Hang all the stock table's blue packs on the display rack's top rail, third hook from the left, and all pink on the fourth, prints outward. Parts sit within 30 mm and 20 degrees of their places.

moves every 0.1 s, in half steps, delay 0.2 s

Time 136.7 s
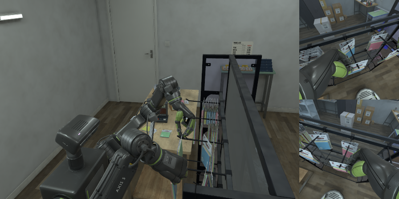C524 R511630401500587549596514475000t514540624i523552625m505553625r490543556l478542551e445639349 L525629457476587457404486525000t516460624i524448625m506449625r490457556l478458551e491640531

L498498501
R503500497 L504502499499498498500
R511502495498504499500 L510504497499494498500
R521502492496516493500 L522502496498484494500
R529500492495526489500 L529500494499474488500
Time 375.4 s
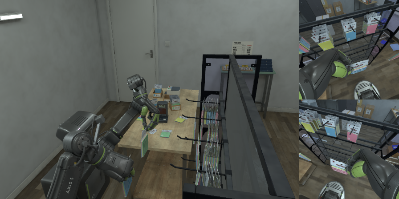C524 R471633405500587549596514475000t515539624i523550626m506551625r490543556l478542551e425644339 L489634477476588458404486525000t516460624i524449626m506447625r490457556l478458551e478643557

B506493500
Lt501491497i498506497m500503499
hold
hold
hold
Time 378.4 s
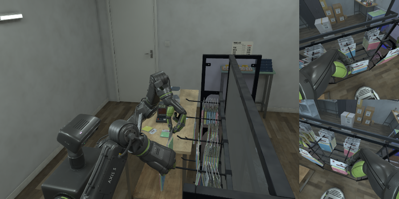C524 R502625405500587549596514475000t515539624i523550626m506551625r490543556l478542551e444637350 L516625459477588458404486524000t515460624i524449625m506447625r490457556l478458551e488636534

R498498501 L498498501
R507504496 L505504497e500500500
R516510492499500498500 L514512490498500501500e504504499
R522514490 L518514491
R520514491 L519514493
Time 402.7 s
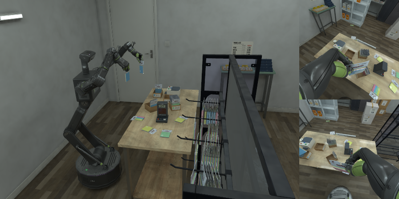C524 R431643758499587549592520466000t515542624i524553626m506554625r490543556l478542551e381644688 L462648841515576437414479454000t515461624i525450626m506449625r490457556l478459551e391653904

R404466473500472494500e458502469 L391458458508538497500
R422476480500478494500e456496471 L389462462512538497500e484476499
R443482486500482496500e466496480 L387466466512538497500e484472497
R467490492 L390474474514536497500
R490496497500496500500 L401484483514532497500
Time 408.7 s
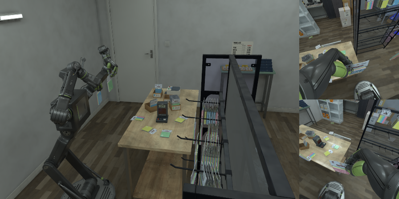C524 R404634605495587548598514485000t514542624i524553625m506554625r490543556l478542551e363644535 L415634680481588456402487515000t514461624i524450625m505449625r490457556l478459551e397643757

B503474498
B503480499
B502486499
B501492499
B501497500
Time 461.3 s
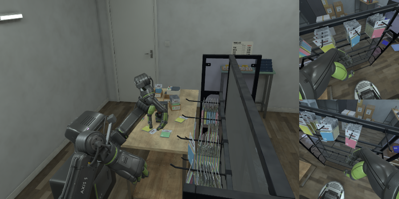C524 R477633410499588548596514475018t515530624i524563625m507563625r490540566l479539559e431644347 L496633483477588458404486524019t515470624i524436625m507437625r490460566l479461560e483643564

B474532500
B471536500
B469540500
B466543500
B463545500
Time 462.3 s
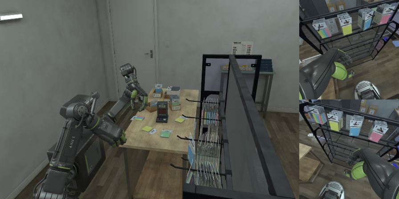C524 R452633463500588548596514475018t515530624i524563625m507563625r490540566l479539559e407644399 L471633537477588458404486524019t515470624i524436625m507437625r490460566l479461560e459643616

B454557500
B454557500
B453558500
B454557500
B455557500
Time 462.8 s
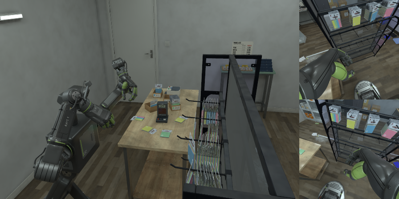C524 R436633499499588548596514475018t515530624i524563625m507563625r490540566l479539559e391644435 L455633573477588458404486524019t515470624i524436625m507437625r490460566l479461560e443643652

B456555500
B457554500
B459551500
B460549500
B462546500
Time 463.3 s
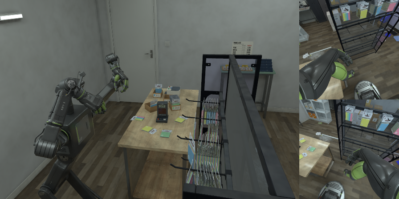C524 R420633534499588548596514475018t515530624i524563625m507563625r490540566l479539559e375644469 L439633608477588458404486524019t515470624i524436625m507437625r490460566l479461560e427643686

B465543500
B468540500
B471536500
B474532500
B477529500
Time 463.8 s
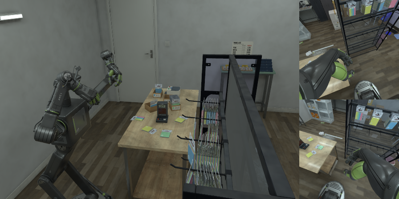C524 R408633561500588548596514475018t515530624i524563625m507563625r490540566l479539559e362644496 L426633635477588458404486524019t515470624i524436625m507437625r490460566l479461560e415643713

B482524500
B485519500
B488514500
B492510500
hold
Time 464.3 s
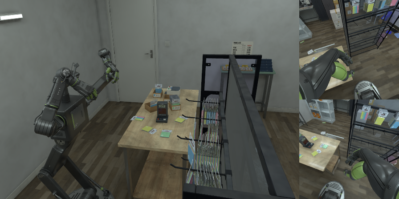C524 R401633575499588548596514475018t515530624i524563625m507563625r490540566l479539559e356644510 L420633649477588458404486524019t515470624i524436625m507437625r490460566l479461560e408643727

B499503500
L501500496500500500500 B499505501
B498511502
B496517503
B495523503
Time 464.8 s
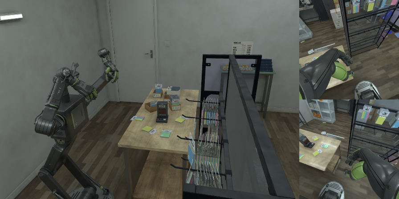C524 R401633577499587549596514476018t515530624i524563625m507563625r490540566l479539559e356644514 L420633650477588458404486524019t515470624i524436625m507437625r490460566l479461560e407643731

B494529505
B493535506
B492539506
B492542507
B491547508
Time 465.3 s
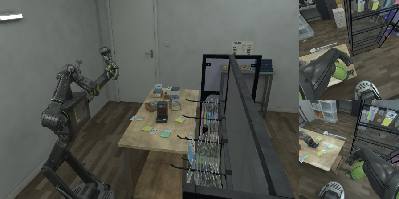C524 R403633597498588548596514477018t515530624i524563625m507563625r490540566l479539559e359644531 L420633670478588457403486522019t515470624i524436625m507437625r490460566l479461560e406643750

B490550509
B489555509
B488557510
B487560510
B487562511
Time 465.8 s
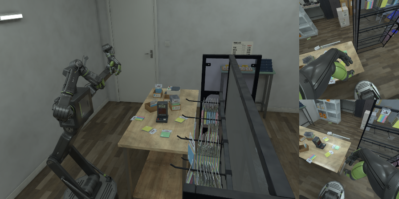C524 R405633627497588548597514481018t515530624i524563625m507563625r490540566l479539559e363644561 L420633701479588457403486519019t515470624i524436625m507437625r490460566l479461560e403643781

B487564511
B487564511
B487565511
B487565511
B487564511
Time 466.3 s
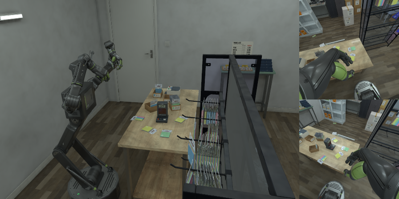C524 R406633666495588548598514485018t515530624i524563625m507563625r490540566l479539559e367644598 L418633741481588456402486515019t515470624i524436625m507437625r490460566l479461560e398643819

B487564511
B487562510
B487559510
B488557510
B489554509
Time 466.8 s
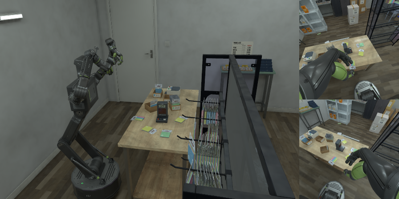C524 R406633704493588547598514489018t515530624i524563625m507563625r490540566l479539559e370644633 L414633779483587455402486511019t515470624i524436625m507437625r490460566l479461560e392643856

B490551508
B490547508
B491543508
B493537507
B494533505
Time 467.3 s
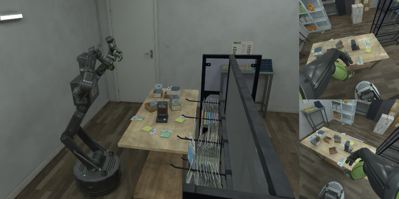C524 R405633734491588547599514492018t515530624i524563625m507563625r490540566l479539559e371644662 L411633809484587454401486508019t515470624i524436625m507437625r490460566l479461560e386643885

B494528504
B495522504
B497516503
B498511502
B499506501
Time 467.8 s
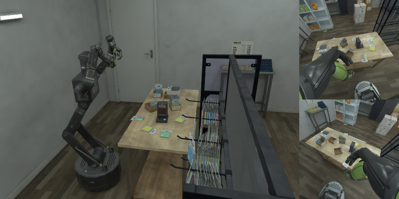C524 R404633749491588547599514493018t515530624i524563625m507563625r490540566l479539559e371644677 L408633825485587454401486506019t515470624i524436625m507437625r490460566l479461560e382643900

hold
hold
hold
hold
hold
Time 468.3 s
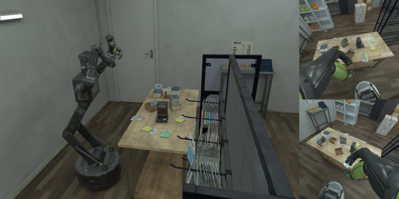C524 R404633750490588547599514494018t515530624i524563625m507563625r490540566l479539559e371644679 L408633826485588454401486506019t515470624i524436625m507437625r490460566l479461560e382643902

hold
hold
hold
R512504503500504502500 L518500501496494500500
R531508510500510504500 L540504506494486502500
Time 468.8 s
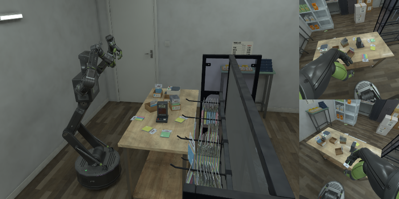C524 R404633750491588547599514494018t515530624i524563625m507563625r490540566l479539559e371644679 L408633826485588454401486506019t515470624i524436625m507437625r490460566l479461560e382643902

R553514519502516506500 L567508510490478503500
R568520526502520506500 L585510513486474503500
R580528529502524506500 L599518520484468503500
R584532531502526506500 L606526526486464503500
R584536531502528506500 L606532532488462503500e510518503
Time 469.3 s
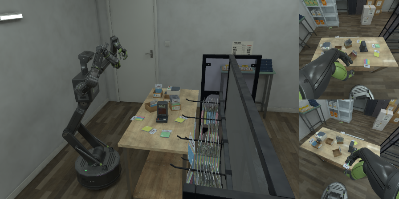C524 R419638755493587550596520479018t515530624i524563625m507563625r490540566l479539559e378644684 L428636828493582443402483487019t515470624i524436625m507437625r490460566l479461560e385647902

R582540531500528506500 L602536534490464503500e510516501
R578546531500526504500 L598540538490464503500
R576552532498526502500e534504536 L597546540492462500500
R574556532498526500500e532504538 L593552547496464500500
R570558532498526500500 L587556551498466500500
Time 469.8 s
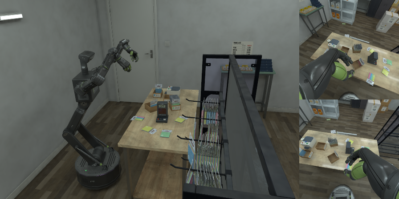C524 R442650764501586550586525456018t515530624i524563625m507563625r490540566l479539559e388644694 L457646838511576436413477457019t515470624i524436625m507437625r490460566l479461560e389653902

R568562530498524500500 L579560553500466500500
R566564532496524498500 L575564554502464500500
R560568533496524496500 L571568556504466500500
R556570535496524494500 L568570560504468500500e514518495
R554572535496522492500 L560572563506468498500
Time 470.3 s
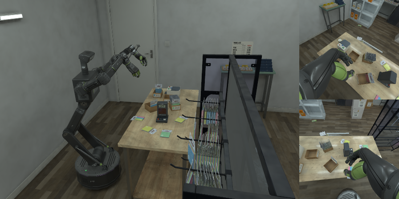C524 R462668773512588546574523437018t515530624i524563625m507563625r490540566l479539559e398647706 L481664853530576442430476432019t515470624i524436625m507437625r490460566l479461560e393659901

R550574537494520492500 L552574565510468497500
R546578539494520492500e530524562 L546578567512470499500
R541578542493520490500 L542578568512472499500
R535578544493518486500 L536580570514472499500
R531580548495516484500 L530580572516474499500
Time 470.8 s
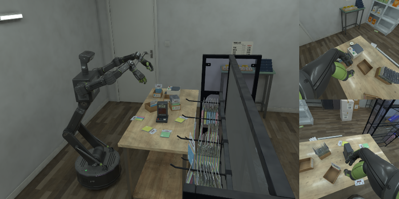C524 R477689784527589537561514422018t515530624i524563625m507563625r490540566l479539559e406654722 L497685873544580459452482414019t515470624i524436625m507437625r490460566l479461560e396666901

R523580551495516482500 L522582573518476499500e510524495
R517580549495512482500 L516582571518478497500
R514580533495508486500e511542553 L512584567518482497500
R513578511497506490500e510554527 L509586558514486499500
R512570491e510560505 L506578542508492500500
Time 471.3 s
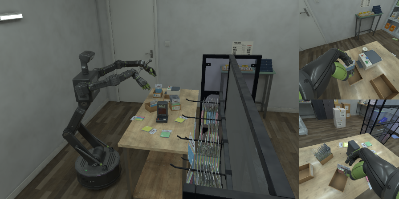C524 R485712796543586528552501415018t515530624i524563625m507563625r490540566l479539559e411665738 L504709894551584482471497404019t515470624i524436625m507437625r490460566l479461560e398673900

R509562479 L504566526
R507546480 L501552518
R503530488 L499536512
R500514494 L496518506
hold
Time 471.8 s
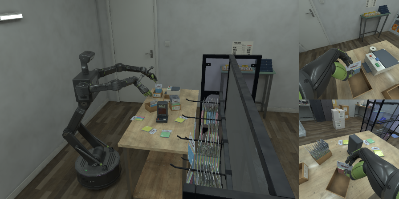C524 R488727794545585527551500414018t515530624i524563625m507563625r490540566l479539559e413676737 L506726902551585487475500403019t515470624i524436625m507437625r490460566l479461560e399681900

L498498498
hold
hold
hold
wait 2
R498498496 L498494496
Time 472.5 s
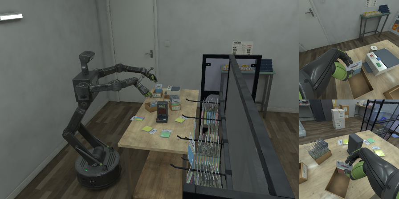C524 R488728794545585527551500414018t515530624i524563625m507563625r490540566l479539559e413676737 L506727902551585487475500403019t515470624i524436625m507437625r490460566l479461560e399681900

hold
L498496496
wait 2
R505510480 L501512516500496500500
R512524465 L504526532
R512532467 L504530528500496500500
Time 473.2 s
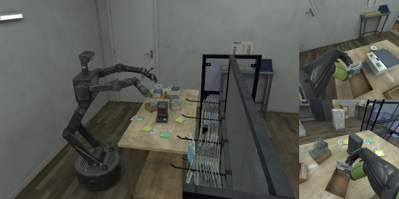C524 R488729792545585527551500414018t515530624i524563625m507563625r490540566l479539559e413677736 L507728904552585487476500403019t515470624i524436625m507437625r490460566l479461560e400682900

R507532480 L501524514
R503532486 L498524508e506506492
R501530488 L497524510
R500530492 L498522508
R500528494 L498524508
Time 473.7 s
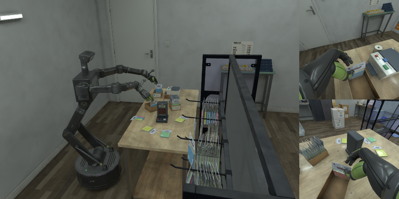C524 R491738787545585527551500414018t515530624i524563625m507563625r490540566l479539559e413682733 L508737909552585488478500403019t515470624i524436625m507437625r490460566l479461560e401685898

R494516502 L498520504
R491504511 L498514502
Re501496514
L496498498
L496496498
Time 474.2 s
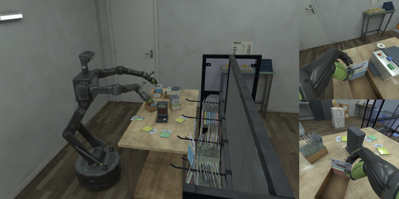C524 R490742788545585527551500414018t515530624i524563625m507563625r490540566l479539559e413685735 L508742911552585488478500403019t515470624i524436625m507437625r490460566l479461560e401688897

R496498498
Rt500505500i500495500m500496500 Lt500496500i500505500m500505500
L496496494
Ri500495500m500496500 L495496490t500496500i500505500m500506500
R496498500t500504500i500495500m500495500 L495496490t500496500i500505500m500506500
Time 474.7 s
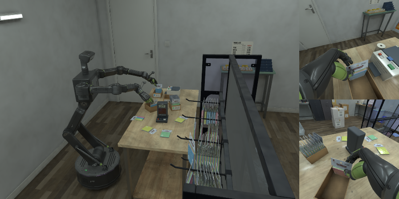C524 R490742788545585527551500414012t515533624i524560625m507561625r490540566l479539559e413684735 L508742911552585488478500403013t515468624i524439625m507440626r490460566l479461560e401688898

Rt500504500i500495500 L495496490t500496500i500505500m500506500
Rt500504500i500495500m500495500 L495496490t500496500i500506500m500506500
Rt500504500i499495500m500495500 L495496490t500496500i500506500
Rt499504500m500495500 L496496492t500496500
Rt500502500m500499500 Lt500499500i499502499
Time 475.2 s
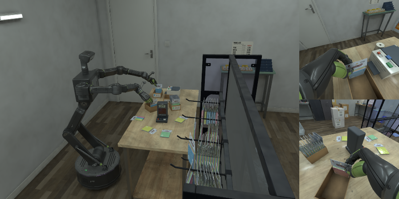C524 R490742788545585527551500414000t516538624i524553626m507554625r490540566l479539559e413684735 L508742908552585488478500403000t515462624i524447626m507448626r490460566l479461560e401687898

Rt500504498i499498499m500499499 Lt501495498i499502498m499504498r500500499l500500499
Rt501509497i499496498m499498498r500500498l500501498 Lt501491497i498504498m499506497r500500497l500500497
Rt501512495i499495497m499496497r500500497l501500497 Lt501488496m499506497
R496496498t501511496l501501497 L496494498t501489496i499505498r500500497
R496482498i499494498m500495498r500500497l501501498 L496482496m500506497r500500497l501499498
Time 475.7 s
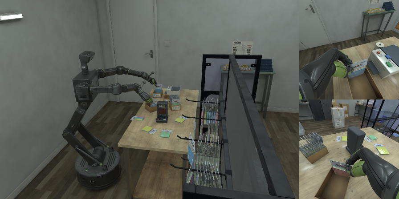C524 R490742788545585527551500414000t515540624i523552625m506553625r490540564l479539557e413684735 L507742908552585488478500403000t515461624i523448625m506449625r490460564l479460557e401687898

R498466498r500500497l501501498 L498468496l501499498
R496448500l500500498 L498448496r500500497l501499498
R496432500r500500497l500500498 L496432496i499505499r500500497l500500498
R496412500e496452498 L496410494
R496394498r500501497l500501498e494442498 L496396494r500499497l500500498
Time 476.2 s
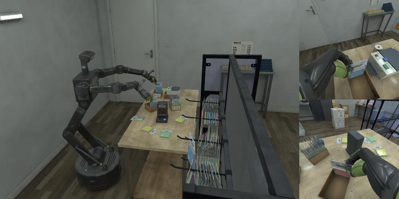C524 R490734789545585527551500414000t515540624i524552625m507552625r490540560l479540554e413681734 L508734908552585488478500403000t515461624i524449625m507450625r490460560l479459555e400685899

R492384492500498502500e492442492 L497388486498502500500
R487386485502496504500e489446485 L494388474496506500500e502454494
R480388465505492510500r500501499l500501499e486446463 L493394450490512499500r499499499l500499498e502456492
R469392446505488516500e479446443 L490406428484518499500
R456398440507482518500 L483414417482522499500
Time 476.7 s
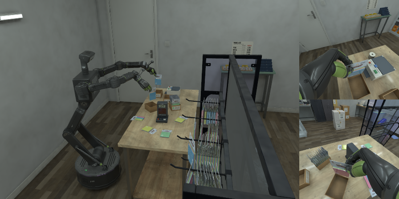C524 R487703786541586530554503416000t515540624i524552625m507552625r490541557l478541552e410663728 L507704902551584482473496404000t515461624i524449626m507450625r490459557l479459552e399672899

R449398443507480516500r499501499 L475414415482524497500r500498499
R441402449507478514500 L471416418484524497500
R433402456507476512500 L467416420486526499500
R428408460507476510500e463468444 L459420422488528501500
R424410460506474506500e461470446 L453420421488528499500
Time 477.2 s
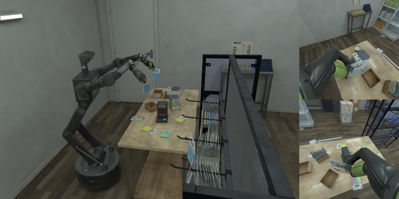C524 R473676772522588541568516428000t515540624i524552625m507552625r490542556l478542551e402652710 L500681879546579459453483414000t515461624i524449626m507450625r490457556l478458551e396665900

R418414463506472504500e459476448 L445420423490528499500
R412420463504470504500 L440424425492530500500e486472501
R408424465504470502500 L436426428494532500500
R404428468504470500500 L432428430494532498500
R400436468502468500500 L426434434496532498500
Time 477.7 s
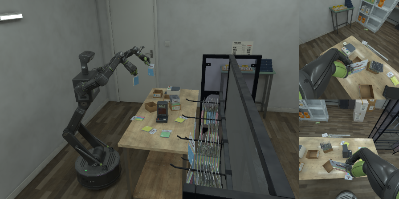C524 R450654763508587549583522449000t515540624i524552625m507552625r490542556l478542551e390646695 L485661858533575442431477431000t515461624i524449626m507450625r490457556l478458551e393658901

R398438468500468498500 L418436437500532500500
R396444470500468496500 L412440441502532500500
R392450470500466494500e458498462 L408442441502534498500
R396460472500468494500e458500464 L403448448504534498500
R404468476500472494500 L399454452506534500500
